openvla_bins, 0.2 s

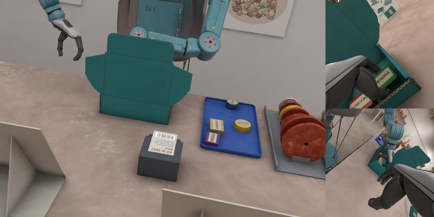R -366 -208 1496, -19 93 32, 93 27 -24, 54, tips 15 12 124, 21 81 125, 4 81 125. L -147 -59 1490, -11 86 50, 13 -49 86, 46, tips 15 -15 124, 21 -77 125, 4 -77 125. Base. Camera 747, 12 -86 -50

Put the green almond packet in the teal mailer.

128 128 128 128 128 128 144 128 128 128 128 128 128 128 128 128 127 137 134 128 128 128 84 127 132 129 128 125 129 129 126 129 128 128 128
